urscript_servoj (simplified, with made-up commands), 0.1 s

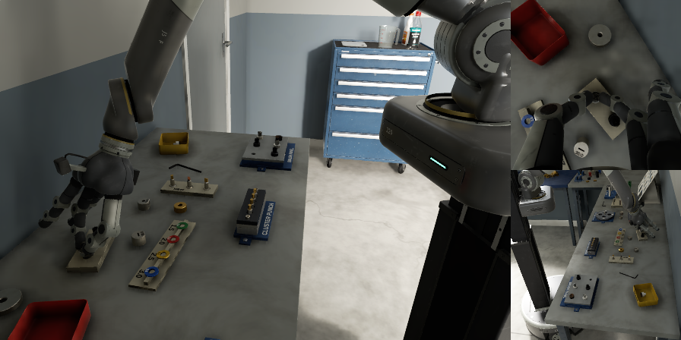R joints 24 55 1 94 51 33 -32, 695 -139 48, 38 30 -87, 62 -79 0, 7, tips 0 -17 175, 30 103 173, 0 14 178, -30 107 170. Torso joints 883. Camera 508 483 483, -19 -88 -44, -98 21 2
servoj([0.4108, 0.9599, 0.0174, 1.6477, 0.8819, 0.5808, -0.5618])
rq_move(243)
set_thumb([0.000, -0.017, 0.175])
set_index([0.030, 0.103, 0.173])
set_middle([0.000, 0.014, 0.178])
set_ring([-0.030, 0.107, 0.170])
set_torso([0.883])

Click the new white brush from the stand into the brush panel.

servoj([0.4186, 0.8936, -0.0010, 1.6905, 0.8543, 0.6135, -0.5489])
rq_move(255)
set_thumb([0.000, -0.007, 0.171])
set_index([0.030, 0.108, 0.170])
set_middle([0.000, -0.003, 0.170])
set_ring([-0.030, 0.101, 0.173])
